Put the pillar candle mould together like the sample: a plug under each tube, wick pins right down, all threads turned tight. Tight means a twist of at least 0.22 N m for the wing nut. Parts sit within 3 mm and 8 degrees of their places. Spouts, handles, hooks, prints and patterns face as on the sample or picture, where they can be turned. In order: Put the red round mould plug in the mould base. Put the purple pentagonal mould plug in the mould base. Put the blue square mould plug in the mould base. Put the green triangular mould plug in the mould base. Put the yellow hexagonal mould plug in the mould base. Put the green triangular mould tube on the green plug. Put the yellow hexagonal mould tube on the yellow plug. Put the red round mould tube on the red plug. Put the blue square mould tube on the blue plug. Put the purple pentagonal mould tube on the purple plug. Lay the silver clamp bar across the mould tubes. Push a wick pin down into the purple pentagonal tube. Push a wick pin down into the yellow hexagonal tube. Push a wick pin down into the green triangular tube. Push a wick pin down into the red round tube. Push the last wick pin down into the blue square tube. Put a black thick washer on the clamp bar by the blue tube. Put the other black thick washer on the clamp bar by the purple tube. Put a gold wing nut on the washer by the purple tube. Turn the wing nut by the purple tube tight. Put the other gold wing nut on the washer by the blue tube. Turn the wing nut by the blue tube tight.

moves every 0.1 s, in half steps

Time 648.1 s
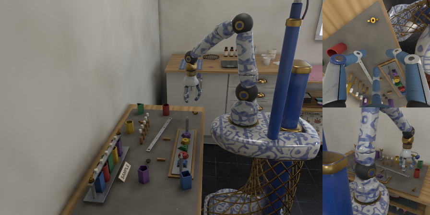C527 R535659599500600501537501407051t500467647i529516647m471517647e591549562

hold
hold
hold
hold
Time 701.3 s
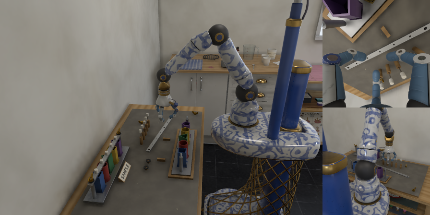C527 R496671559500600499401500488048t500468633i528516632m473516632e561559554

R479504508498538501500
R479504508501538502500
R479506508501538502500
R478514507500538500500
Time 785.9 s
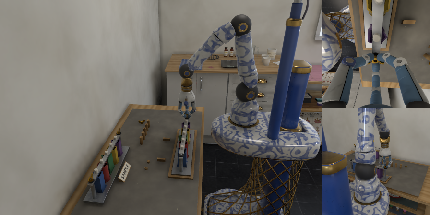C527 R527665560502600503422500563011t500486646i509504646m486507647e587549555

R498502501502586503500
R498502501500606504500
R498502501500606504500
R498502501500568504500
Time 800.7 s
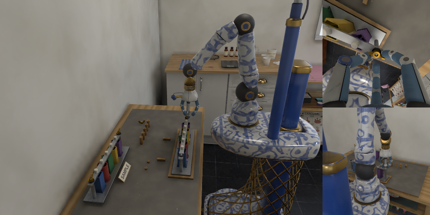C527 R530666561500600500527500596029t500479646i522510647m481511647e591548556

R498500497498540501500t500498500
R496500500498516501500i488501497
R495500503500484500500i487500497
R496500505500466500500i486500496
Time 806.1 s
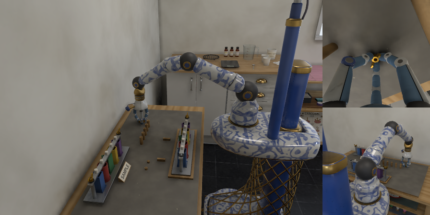C527 R460693594500600499484501599013t500484647i511507647m488507647e529594571

Rt500511495i490493493m512492493
hold
R502486499
R502462499i491493495m510492494
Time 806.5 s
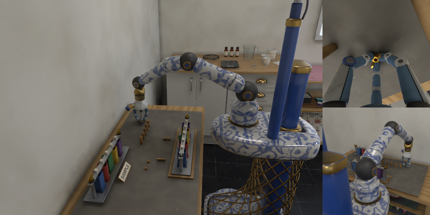C527 R460693594500600499484501599011t500485647i511507646m489507646e530593571

R505436490500494500500
R511418476500484500500
R519428462500472500500
R521456451500466500500
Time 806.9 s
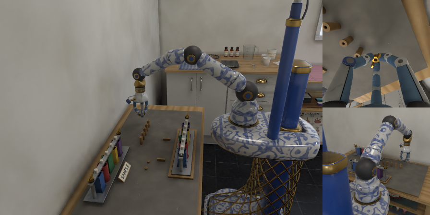C527 R462678589499600499473500596011t500485647i511507646m489507646e535584568

R524480444501462497500
R524490444501460497500
R524490442499460498500
R526490443499462498500
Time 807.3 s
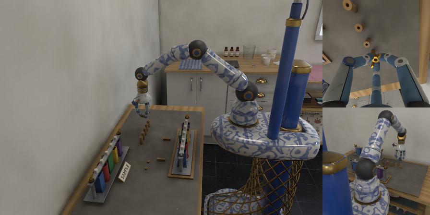C527 R468674578500600500447500585011t500485647i511507646m489507646e540577563

R526490443500462500500m509491494
R524492444500460500500
R524492444499460498500
R524492444499462498500
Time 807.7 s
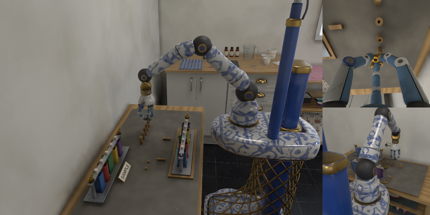C527 R472673567500600500427500569011t500485647i511507646m489507647e544571560

R524490444500462500500
R526490443500462500500
R526490443500462500500
R524492444499462498500i492492495m509491494
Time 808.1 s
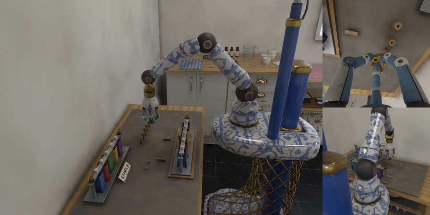C527 R478671554500600500409500542011t500485647i511507646m489507647e549567556

R524492444501462497500
R524492444501460497500
R526490443500460500500
R526490443500462500500
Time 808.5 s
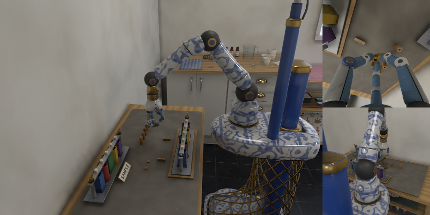C527 R483669542501600500401501514011t500485647i511506646m489506646e552564553

R526492443499462498500
R524492444499462498500
R524492444500462500500
R524490444500462500500
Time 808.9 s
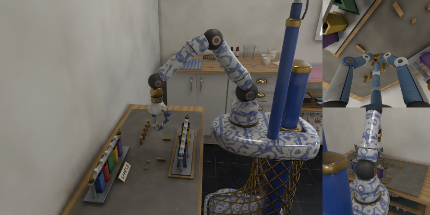C527 R488668532501600500401501490011t500485647i511506646m489506646e555563550

R526490443499460498500
R524492444499460498500t500511495i493493496
R524492444500462500500
R526492443500462500500
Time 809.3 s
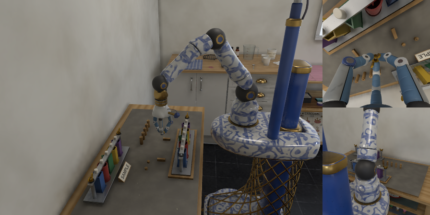C527 R493666520501600500408501462011t500485647i511506647m489506646e557561548

R526490443500462500500
R524490444499462498500
R524490444499460498500
R524492444500460500500
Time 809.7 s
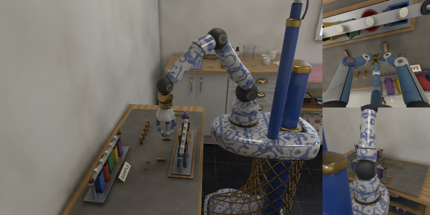C527 R499664508501600501422501437011t500485647i511506647m489506646e558561545

R526492443500462500500
R526492443500462500500
R524492444500462500500
R524492444498462501500i494492496m508491495
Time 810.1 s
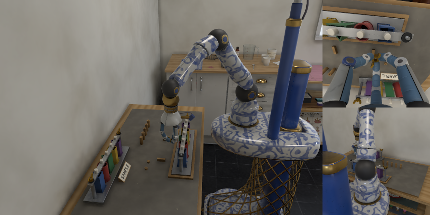C527 R505662494501600501446501416011t500485647i511506647m489506646e559562541

R526490443497462499500
R526490443500460500500
R524492444500462500500
R523492447500464500500
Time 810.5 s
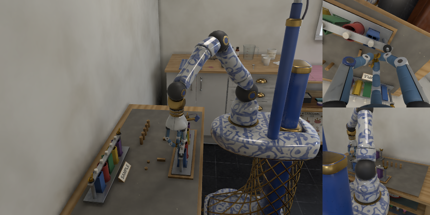C527 R510660482500600501473501404011t500485647i511506647m489506647e558563538

R520500457500470500500
R512518471500478500500
R506522484
hold
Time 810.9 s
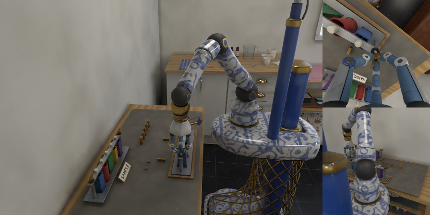C527 R513663475500600501489501401011t500485647i511506647m489506647e556565534

hold
hold
R500500500500498500500
hold
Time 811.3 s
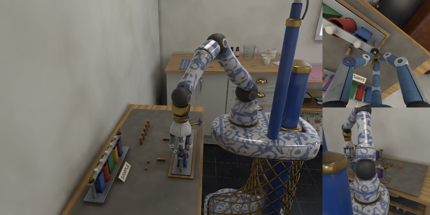C527 R513663475500600501489501401011t500485647i511506647m489506647e556565534

R502502503502502499500
R503506505505504497500
R502508503
R501508502502502496500
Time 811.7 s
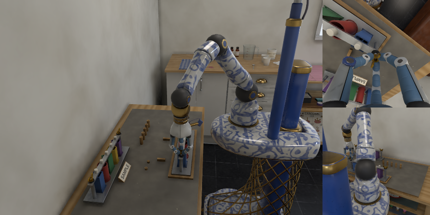C527 R513664476502600503488503401011t500485647i511506647m489506647e555566534

R501508502
R498510501500508500500
R498506501501546502500
R498502501500586504500t500512494i494494496m506491495
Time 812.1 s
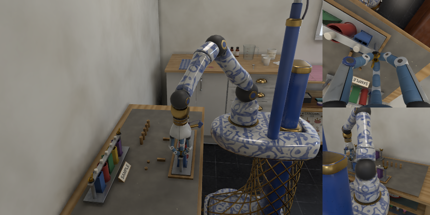C527 R513665476503600503474504403011t500485647i512505647m490507646e555566533

R498502501500608504500
R499502503499606503500
R498502501501568502500
R500502500501526502500
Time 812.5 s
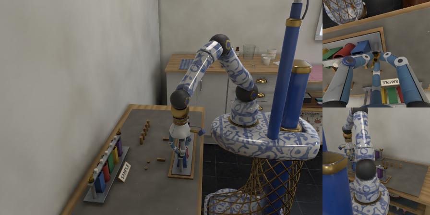C527 R513665476502600503422503438011t500485647i512505647m490507646e558565530

R500502500
hold
Rt500509496i495496498m505493497
Rt500503499i498499499m502497499
Rt500499500i501500500m499500500
Rt500499500i501500500m499500500
Rt500498500i502501500m498501500
Rt500498500i502501500m497501500
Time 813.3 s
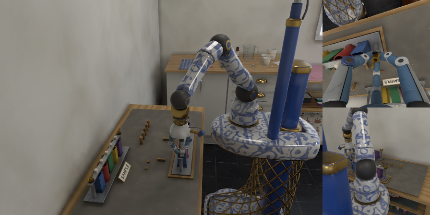C527 R513666476502600503419503442015t500483647i513506647m488508647e559565529

Rt500495500i506503500m493503500
Rt500490500i510506500m488506500
Rt500492499i509506500m490505500
Rm494503500
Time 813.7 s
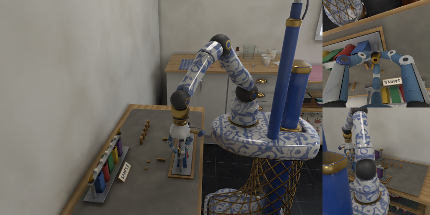C527 R513666476502600503419503442034t500474647i521511647m479513647e559565529

hold
hold
R501498497t500497500i502502500m497501500
R498492482496500500500i502502500
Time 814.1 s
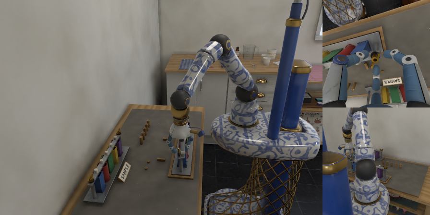C527 R513665476502600503419503442041t500471646i524514647m476514647e559565529

R497488466492500503500m498501500
R490492459
R480496461498502501500e478522483
R465500475
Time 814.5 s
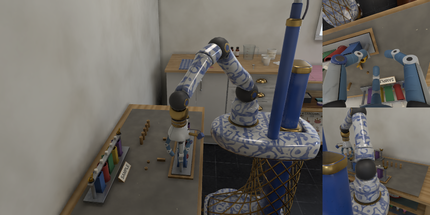C527 R510664468501600500418501442045t500467647i526515647m474515647e556567527

R454500491t500502500
R456500514t500504500
R467500533498502501500
R485500547t500504499
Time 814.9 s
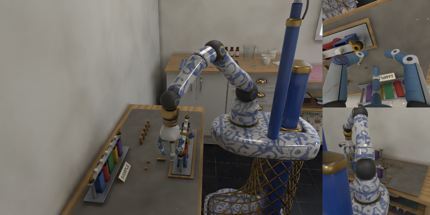C527 R503664470501600499418500443043t500470647i526515647m474515647e552571527

R505500549t500502499
R528502539
R541502524502502499500t500498500
R546500501t500496501
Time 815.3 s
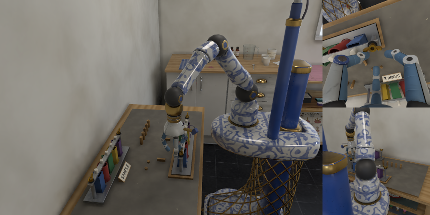C527 R508664478501600499417500444041t500474645i526515647m474515647e556566532

R542500480t500495501
R528500463500500500500
R509500454t500496501
R486500456500502500500
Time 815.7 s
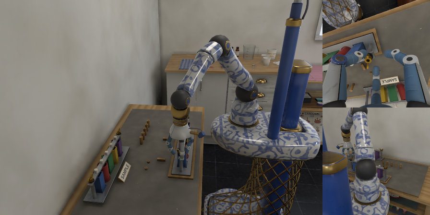C527 R512664470501600500417501444045t500468647i526515647m474515647e558566529

R467500467
R455500486
R454500506498502501500t500503500
R463500528t500505500
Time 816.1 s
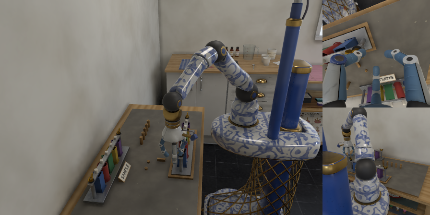C527 R505664468501600500417501445047t500465647i526515647m474515647e553571526

R476500544t500506499
R499500550500502500500
R520500546
R537500528
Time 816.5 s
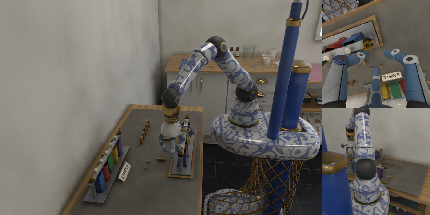C527 R505664477501600499416500446041t500474646i526515647m474515647e554567531

R546500509
R544500486t500497501
R533500467500502500500t500496501
R514500455t500495501
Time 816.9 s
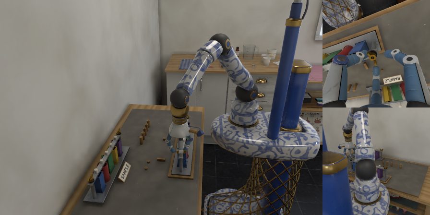C527 R512665474501600499415500447043t500471647i526515647m474515647e559564531

R494500454
R473502465500502500500
R458500479
R455500500t500503499
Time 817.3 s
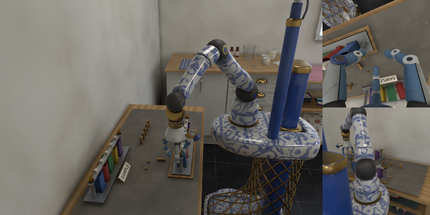C527 R507665467501600500415501447046t500466648i526515647m474515647e555569526

R458500520t500504499
R473500539500502500500t500505499
R491500549t500505499
R513500546
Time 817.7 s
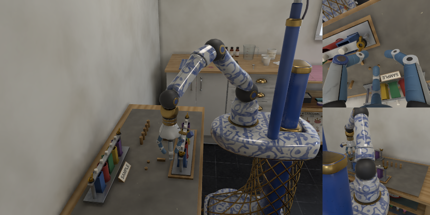C527 R502665475501600499414501448042t500473646i526515647m474515647e553569529

R533500536
R545500514500500500500
R546500494500502500500t500497501
R537500472t500496501
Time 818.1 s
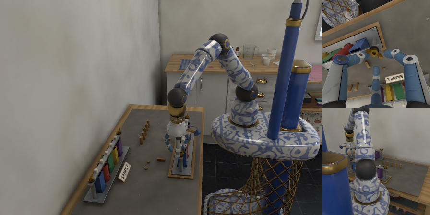C527 R511665477501600499414500449041t500473646i526515647m474515647e558564532

R522500460t500495501
R500500455500502500500
R480500458
R461500473
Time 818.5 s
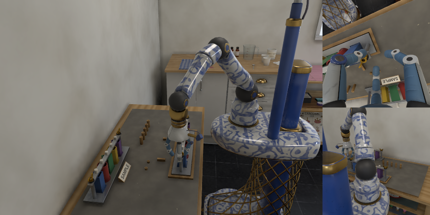C527 R510665468501600500414501450046t500466647i526515647m474515647e557567527

R454502491t500502500
R456500516498502501500t500504500
R467500533
R486500545t500505499
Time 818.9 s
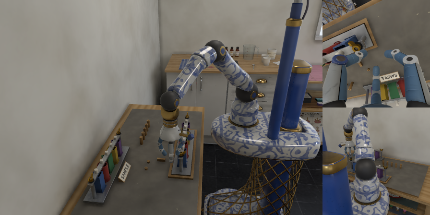C527 R502665470501600499413500450044t500469647i526515647m474515647e553570527

R505500549500502500500t500503499
R527500542
R542500525
R544500498t500497501
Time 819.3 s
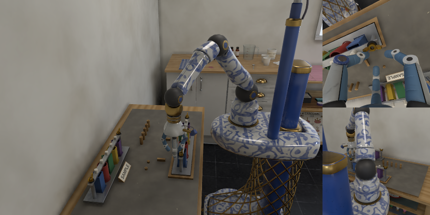C527 R508665479501600499413500451041t500474646i526515647m474515647e557565532

R539500480t500496501
R524500482t500496501
Rt500496501
R502500499500502500500
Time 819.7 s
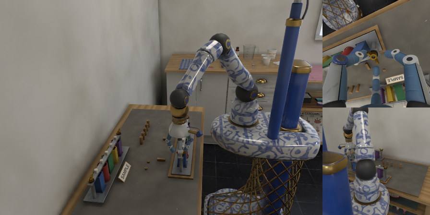C527 R512665476501600499413500451044t500470647i526515647m474515647e559564531

Rt500498500
hold
hold
R507500503
R512502507t500502500i497498500m503499500
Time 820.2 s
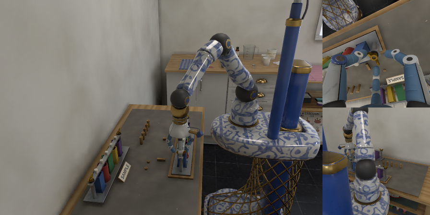C527 R513666476501600499412500452044t500469647i526515647m474515647e559564531

R502500511t500501500i495497500m505498500
R489500512
R488500510t500499500i495497500m504497500
Rt500504499i495497498m504497498
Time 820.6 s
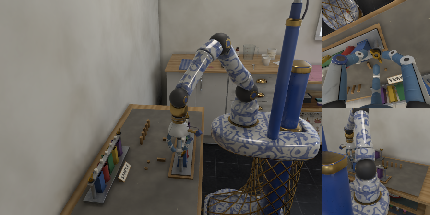C527 R511666478501600499412500452037t500470647i521512647m479513647e559564532

Rt500515495i484491492m516491492
R500500500500502500500t500505500i499500500m501499500
R500500500500514500500t500502501
R501500502500528500500i504502502m495503503
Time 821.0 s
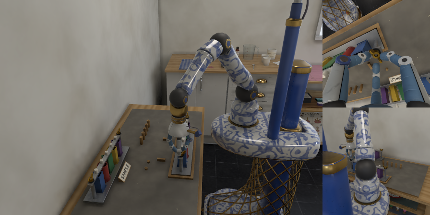C527 R511666478501600499409500458025t500477646i517510646m483510646e559564532

R502498503500536500500t500509496i488493494m512493494
R502500503500538500500t500519491i476486485m524486485
R504500502500538500500t500500501i500500501m499500501
R504498507500538500500t500492505i508504504m487508507
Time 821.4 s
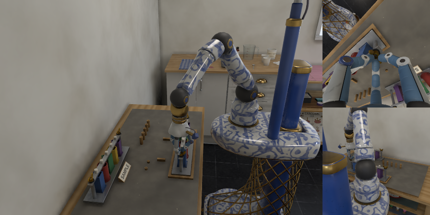C527 R512666478500600499401500484009t500485643i512508645m493503641e561563530

R503500505500538500500t500490506i510505504m482512509
R504500502500538500500i508504502m491506503
R504500502500538500500t500499500i503501500m498501500
R504498502500536500500t500501499i499499499
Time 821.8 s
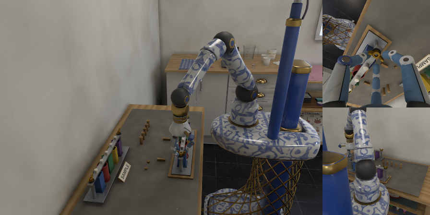C527 R513666479500600499401500513030t500477647i521512647m481511647e563562530

R503500501500536500500
R503500501498538501500
R504500500498538501500
R503500501500538500500t500501500
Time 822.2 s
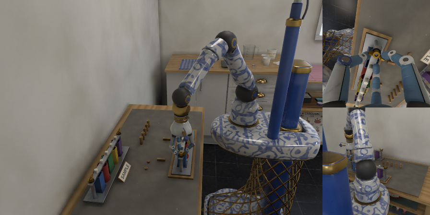C527 R513666479499600499408500539028t500478647i520511647m481511646e565562529

R503500501499536498500
R504500500500536500500i498500500
R504498500500538500500t500501499
R503498498500538500500t500501499
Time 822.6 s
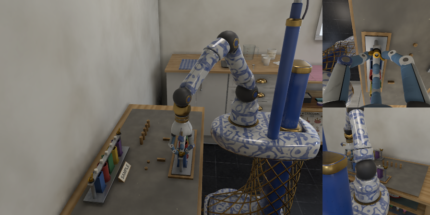C527 R514666479500600499422500563028t500478647i520511647m481511646e566561527

R502500499500538500500
R502500499500538500500i497499499
R503498498500536500500
R502498499500538500500t500501500
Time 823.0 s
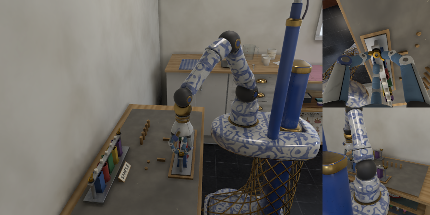C527 R515666479499600500442500581028t500478646i520511647m481511646e567561526

R503500498498538501500
R502500499498536501500i496499498
R502498499500522500500
R500500500
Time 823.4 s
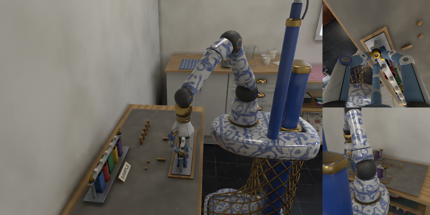C527 R515666479499600499460500591028t500479646i520511647m481511646e569561525

hold
Ri495500498
R500500500500502500500
R503498501500516500500t500499500
R503498498500532500500t500499500i494500499
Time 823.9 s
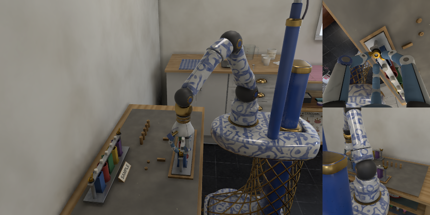C527 R515666479499600500467500594028t500479646i520510647m481511646e569561525

R503500498500540500500
R503500498500540500500
R502500499500540500500i492500498
R501500497499540498500t500499501
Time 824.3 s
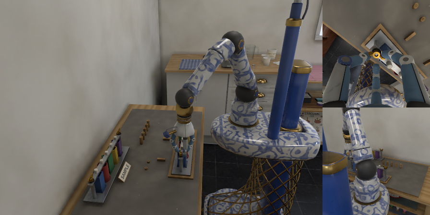C527 R516666478499600500495500600028t500479646i521510647m481511646e570561523

R501500497499540498500i491500498
R501500497500540500500i490501497
R501500497500540500500
R501500497500540500500i489501496
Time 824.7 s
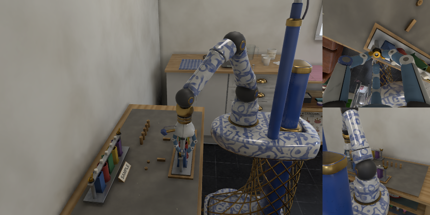C527 R516666477499600500523500597029t500480647i523510648m481511646e571561521

R501500497500542500500i487501496
R499500498500536500500i486501496
R496500500500510500500t500498501i484501496
R496500505500482500500i483501495
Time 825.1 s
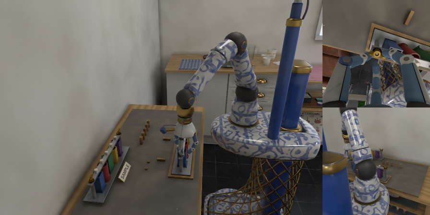C527 R517666477499600501536500593029t500480647i523510648m481511646e572561520

R496500505500466500500t500497501i482502495
R496500505500462500500t500497500
R498500504500460500500i484501494
R500500504500464500500
